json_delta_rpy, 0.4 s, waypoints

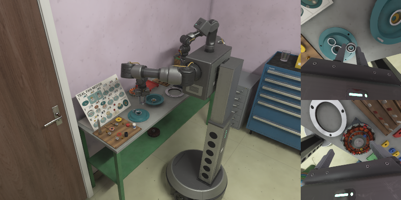R 419 -360 184, 0 0 -100, 73 -68 0, 110. L 484 177 84, 0 0 -100, -61 -79 0, 31. Base. Camera -494 1378 1121, 50 -67 -55, -80 -60 0

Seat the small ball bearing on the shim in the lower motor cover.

{"right": {"position": {"x": -0.1, "y": -0.1, "z": 0.0}}, "left": {"position": {"x": 5.5, "y": -140.6, "z": -8.3}, "rotation": {"roll": -0.3, "pitch": -0.2, "yaw": 0.0}, "grip": 0.24}}
